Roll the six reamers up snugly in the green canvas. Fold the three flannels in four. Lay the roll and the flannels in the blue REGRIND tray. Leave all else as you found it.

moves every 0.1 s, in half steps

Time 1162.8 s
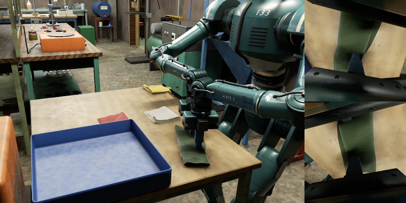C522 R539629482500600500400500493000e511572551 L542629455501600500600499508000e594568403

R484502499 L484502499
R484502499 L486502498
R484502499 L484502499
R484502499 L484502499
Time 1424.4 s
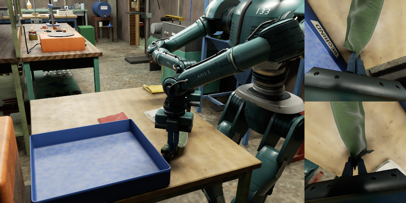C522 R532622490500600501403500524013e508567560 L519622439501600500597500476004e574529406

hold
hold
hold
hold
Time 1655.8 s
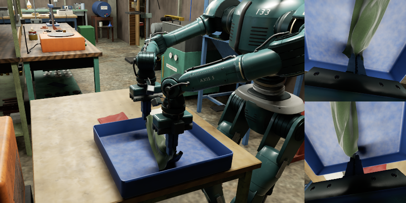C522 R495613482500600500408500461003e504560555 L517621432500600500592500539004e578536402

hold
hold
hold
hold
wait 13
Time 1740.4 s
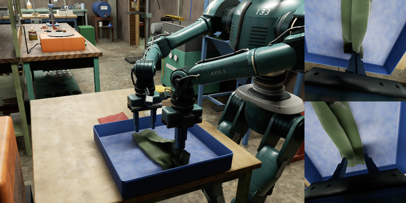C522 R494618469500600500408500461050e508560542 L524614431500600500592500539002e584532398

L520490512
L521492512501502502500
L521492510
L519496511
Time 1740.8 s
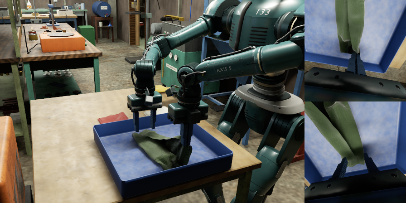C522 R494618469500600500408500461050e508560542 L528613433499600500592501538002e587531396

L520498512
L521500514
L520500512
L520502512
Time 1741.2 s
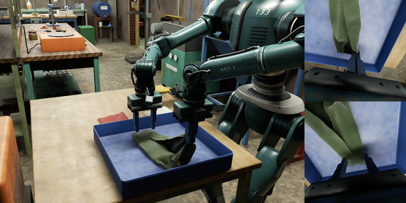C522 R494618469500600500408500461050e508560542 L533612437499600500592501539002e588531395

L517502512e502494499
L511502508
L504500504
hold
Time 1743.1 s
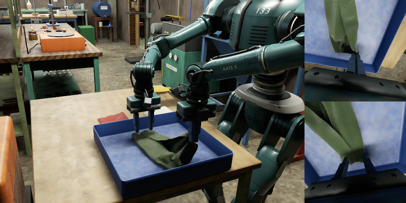C522 R493621473500600500408500461042e507561546 L535613438500600500592500538002e589530395

R498508510
R497508508
R499508507
R499508507
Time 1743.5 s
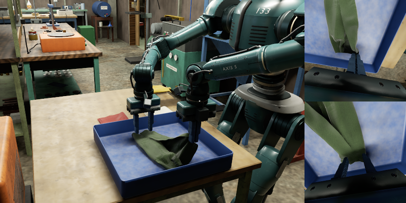C522 R493623475500600500408500461042e507562548 L535613438500600500592500538002e589530395

R500510504
R500510500
R500510500
R500510500
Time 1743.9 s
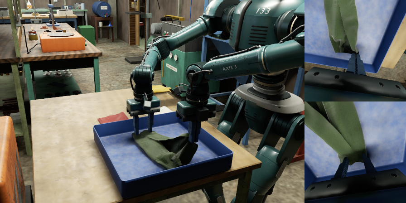C522 R493625475500600500408500461042e508563548 L535613438500600500592500538002e589530395

R501512502
R501512502
R501512502
R498510501
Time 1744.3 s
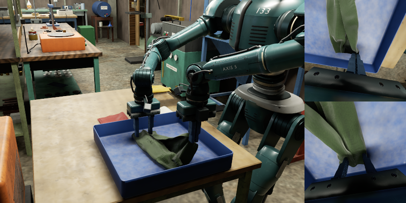C522 R493627476500600500408500461042e508564548 L535613438500600500592500538002e589530395

hold
R500504500
hold
hold
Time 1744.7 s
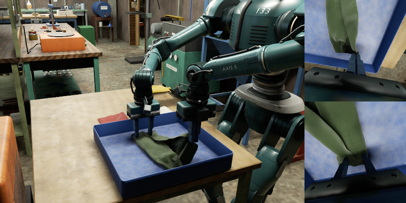C522 R493628476500600500408500461042e508564548 L535613438500600500592500538002e589530395

hold
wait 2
R500500500500500500497
hold
hold
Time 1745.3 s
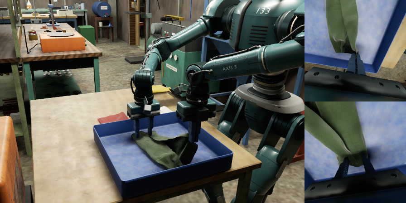C522 R493628476500600500408500461039e508564548 L535613438500600500592500538002e589530395

R500500500500500500497
hold
R500500500500500500497
hold
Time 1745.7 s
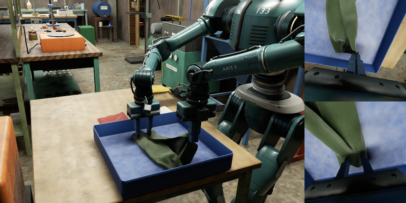C522 R493628476500600500408500461034e508564548 L535613438500600500592500538002e589530395

R500502500500500500497
hold
R500502500500500500497
hold
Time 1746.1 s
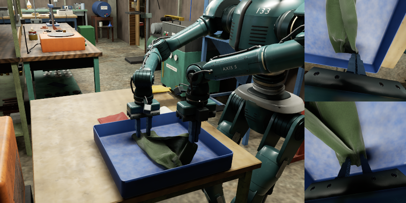C522 R493628476500600500408500461029e508564548 L535613438500600500592500538002e589530395

R501502502502498499497
hold
R502502499500500500497
hold
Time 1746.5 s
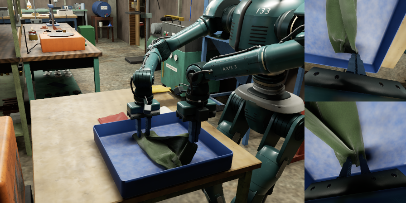C522 R493628476500600501408500461023e508564548 L535613438500600500592500538002e589530395

R500502500500500500497
hold
R501502502500500500497
hold
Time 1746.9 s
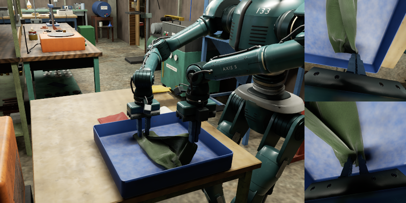C522 R493628476500600500408500461018e508564548 L535613438500600500592500538002e589530395

R500502500499500498497
R500502500
R500502500500500500497
hold
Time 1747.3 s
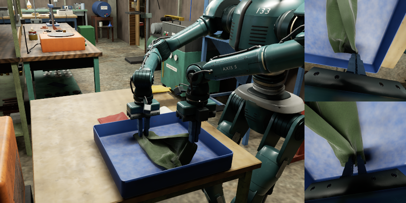C522 R493628476500600500408500461013e508564548 L535613438500600500592500538002e589530395

R500502500500500500497
hold
R500502500500500500497
hold
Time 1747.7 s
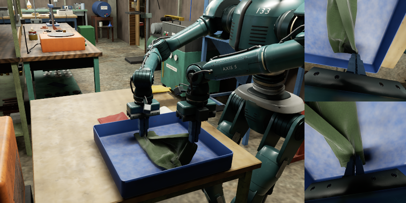C522 R493628476500600500408500461004e508564548 L535613438500600500592500538002e589530395

R500502500500500500497
hold
hold
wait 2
R500502500502500499507
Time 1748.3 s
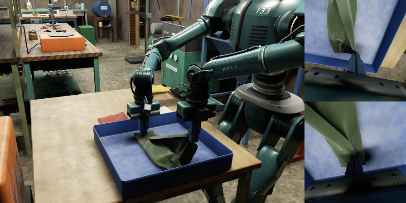C522 R493628476500600500408500461002e508564548 L535613438500600500592500538002e589530395

hold
hold
hold
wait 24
R498504501500500500510
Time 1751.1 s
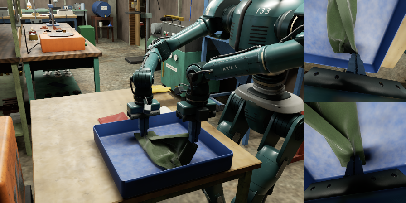C522 R493628476501600500408501461002e508564548 L535613438500600500592500538002e589530395

R498504501500500500506
R498502501
hold
hold
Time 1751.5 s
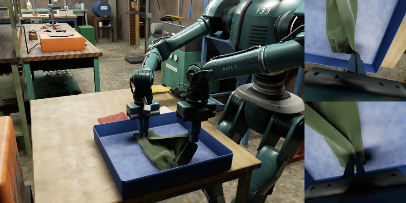C522 R493628476501600500408501461007e508564548 L535613438500600500592500538002e589530395

hold
hold
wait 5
R500498500
R500496500
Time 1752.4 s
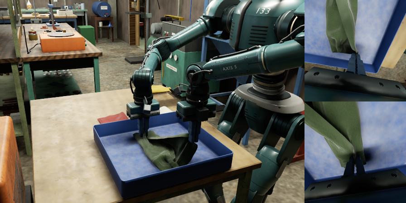C522 R493628476501600500408501461007e508564548 L535613438500600500592500538002e589530395

R500492500
R503488501499500503500
R503488501
R500492500
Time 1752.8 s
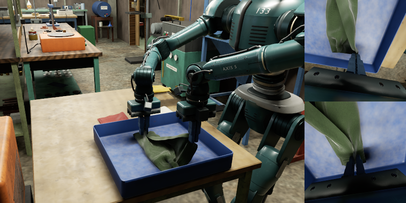C522 R493626476499600500408499461007e508564549 L535613438500600500592500538002e589530395

hold
hold
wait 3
R502498499
R503496501
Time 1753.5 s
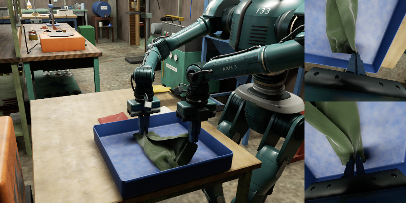C522 R493625476499600500408500461007e508563549 L535613438500600500592500538002e589530395

R503494501
R503492501499500498500
R504492498
R502494499
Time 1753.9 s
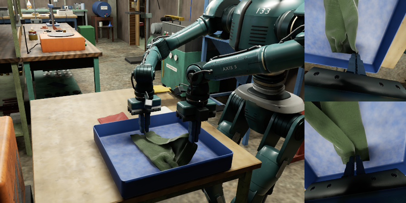C522 R494624476500600500408500461007e507563549 L535613438500600500592500538002e589530395

hold
hold
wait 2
R500502500500500500497
R501504502
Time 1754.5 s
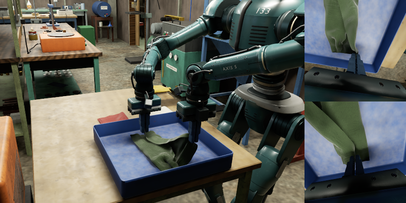C522 R494624476500600500408500461005e507563549 L535613438500600500592500538002e589530395

R501506502
hold
R500502500
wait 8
R500498500
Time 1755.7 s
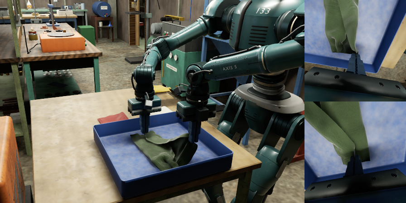C522 R494624476500600500408500461002e508563549 L535613438500600500592500538002e589530395

R503496501 L502500499
R507490505
R511484508502500499500 L503502496500498500500
R514480511 L503504496
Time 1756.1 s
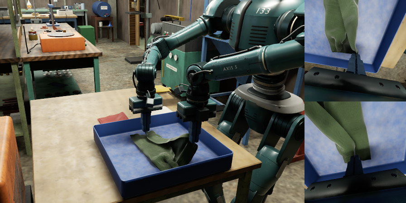C522 R495623477500600500408500461002e507563550 L535613438500600500592500539002e589530395

R517480512 L504506496
R521484514 L505506497
R521488516 L508508498
R524492517 L508510498
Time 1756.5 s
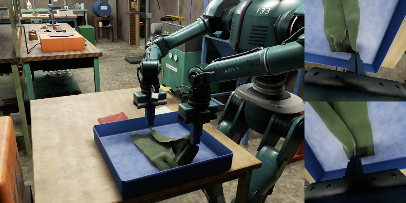C522 R499619479500600500408500461002e506562554 L536614437500600500592500539002e590531394

R524494517 L509510500
R524498517 L511510499
R525502514 L511512499
R525508514 L513514500
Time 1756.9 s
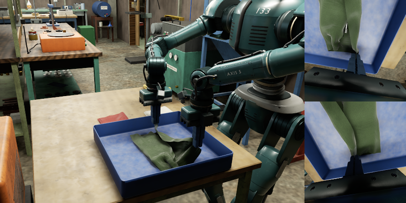C522 R504618483500600500408500461002e506563558 L538617437500600500592500539002e591532394

R525510514 L513514500
R525512514e500502513 L512514501
R524514512 L512514501
R520516512 L513516503
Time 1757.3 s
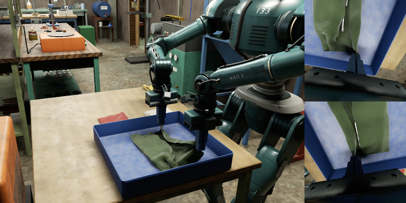C522 R510621486500600500408500461002e507564560 L541620437500600500592500539002e592533393

R520520512 L513518503
R518520509 L513520503
R515518508 L512518501
R510512506 L507512501
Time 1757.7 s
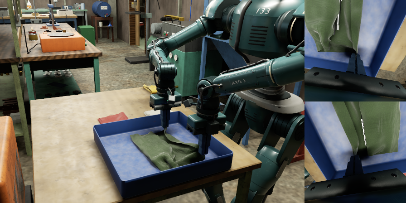C522 R513625488501600500408501461002e508567562 L544624438500600500592500539002e593536393

R504506504 L503506501
L501502502
R500502500
hold
hold
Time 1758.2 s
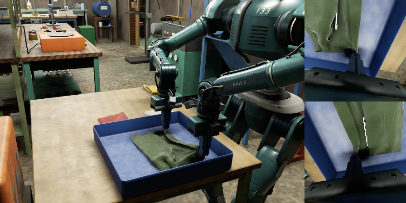C522 R514626489501600500408501461002e508567563 L544624438500600500592500539002e593536393

L500500500
R503502501 L502504499
R504506504 L503508501
R507510505 L505512502
R507510505 L505514502
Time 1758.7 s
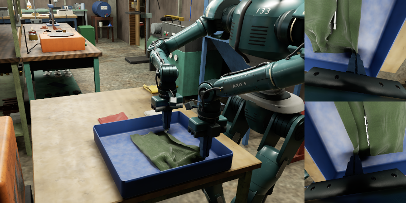C522 R515627489501600500408501461002e508568563 L545626438500600500592500539002e593537393

R506510504499500503500 L505514502
R504510504 L505514502
R507510505 L505514502
R507510505 L505514502
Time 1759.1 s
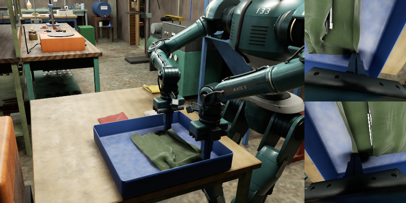C522 R516629490499600500408499461002e509569564 L546629439500600500592500539002e593539393

R509510504 L505512502e496500502
R506508504 L505510502
L503506501499500498500
R501502502
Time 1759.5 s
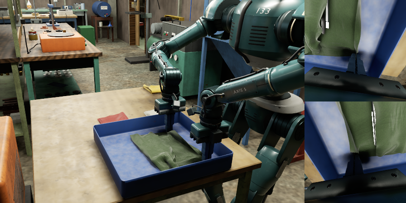C522 R517630491499600500408499461002e509570565 L547631439500600500592500539002e592539394

hold
hold
hold
hold
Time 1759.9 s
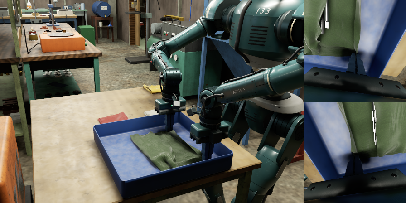C522 R518631491499600500408500461002e509570565 L547631439501600500592500539002e592539394

hold
hold
R500500500500500500522 L500500500500500500522
hold
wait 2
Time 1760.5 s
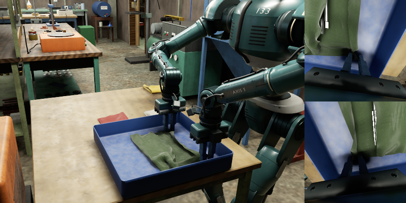C522 R518631491499600500408500461022e509570565 L547631439501600500592500539024e592539394

hold
hold
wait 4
R502498499500500500518 L502496499500500500518
R503492501 L503492501
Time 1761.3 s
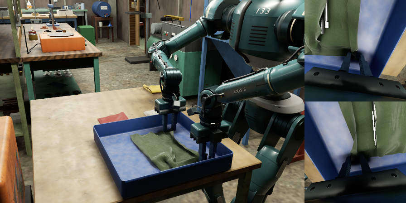C522 R518630491499600500408500461031e509570565 L547631439501600500592500539030e592539394

R503480501499500498500 L503482501503500501500
R502472499 L500472500
R496466497 L494466496
R490468494 L486466494
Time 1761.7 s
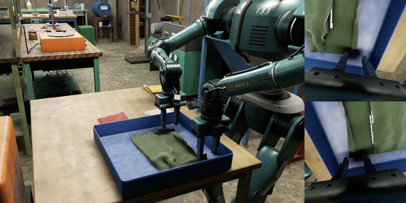C522 R518624491500600500408500461042e508568565 L546625439500600501592500539042e594536392

R480478492 L472476489
R476488488 L462488486
R473494487 L457494486
R473496487 L456496484
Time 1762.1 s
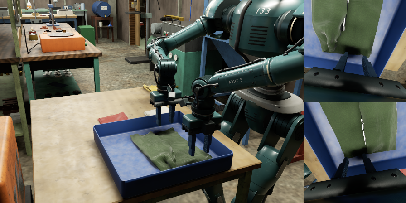C522 R512622489500600500408500461042e507566563 L538622435500600501592499539042e592535394

R471498488 L456496484
R470500486 L454496485e474498515
R470502486 L455500482e476496514
R470502486 L456502484
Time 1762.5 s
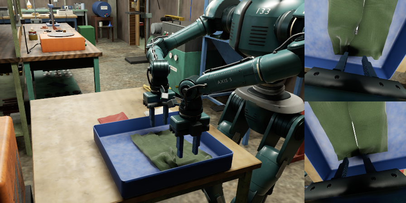C522 R506622486500600500408500461042e507565561 L529622432500600501592499539042e587535396

R472502485 L459502485
R475502486 L462502488
R482502491 L475504490
R490502494 L486502494
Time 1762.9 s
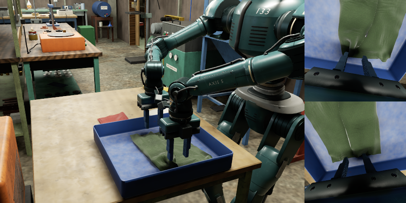C522 R502622483500600500408500461042e507564558 L522622429500600501592500539042e583536399

hold
hold
hold
R499502503 L500502500
R498504501
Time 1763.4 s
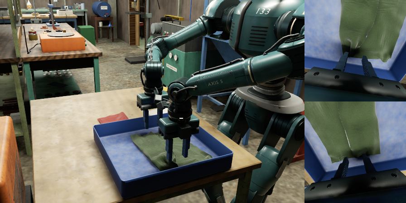C522 R501622483500600500408500461042e507564557 L522622429500600501592500539042e583536399

R498506501 L499506498
R498508501 L498508496
R496510502 L498510496
R496510502 L496510497
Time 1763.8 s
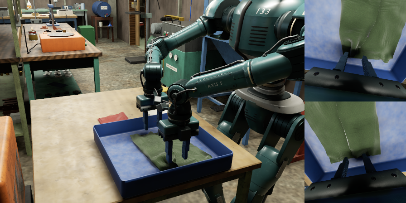C522 R501624483500600500408500461042e507565557 L521624428500600501592500539042e582537400

R496510500 L496512497498500501500
R496510500 L496512497
R498510501 L499512498
R498512501 L499512498
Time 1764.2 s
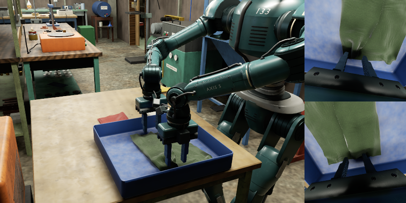C522 R500626483500600500408500461042e507566557 L521626428500600500592500539042e582539400

R498512501 L499512498
R500512500 L500510500
R500510500 L500510500
R500510500 L500512500
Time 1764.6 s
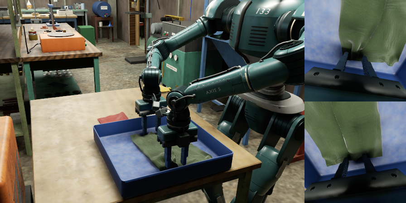C522 R500629483500600500408500461042e508566557 L521629428500600500592500539042e581540401

R501510502 L500512500
R501510502 L500512500
R500508500 L498508501
R500506500 L498504501
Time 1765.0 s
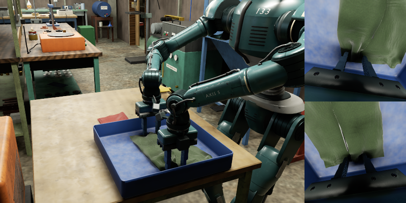C522 R500631484500600500408500461042e508567557 L521631428500600500592500539042e581542401

L500502500
hold
hold
R500500500500500500497 L500500500500500500497
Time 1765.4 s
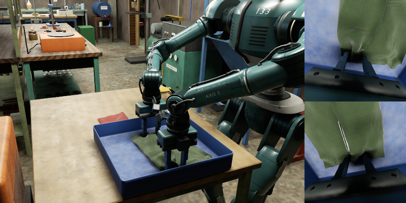C522 R500631484500600500408500461042e508567557 L521631428500600500592500539042e581542401

hold
L500500500500500500497
hold
L500500500500500500497
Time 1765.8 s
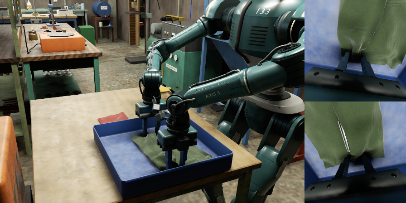C522 R500631484500600500408500461039e508567557 L521631428500600500592500539036e581542401

R500500500500500500497
L500500500500500500497
R500500500500500500497
L500500500500500500497
